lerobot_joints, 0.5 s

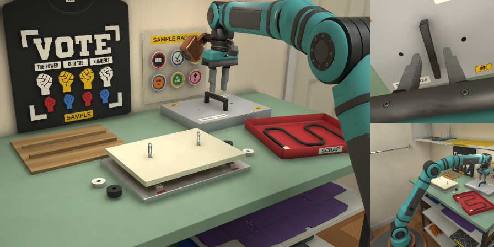R joints 14 30 64 2 86 -14, 924 -210 100, 1 3 -100, 1 100 3, 36. Camera -69 590 432, 78 -53 -34, -56 -83 2
{"j1.pos": 14.2, "j2.pos": 29.6, "j3.pos": 63.5, "j4.pos": 1.9, "j5.pos": 86.4, "j6.pos": -14.0, "grip.pos": 32}

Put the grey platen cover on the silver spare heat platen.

{"j1.pos": 13.8, "j2.pos": 30.9, "j3.pos": 63.3, "j4.pos": 0.4, "j5.pos": 85.6, "j6.pos": -13.9, "grip.pos": 32}
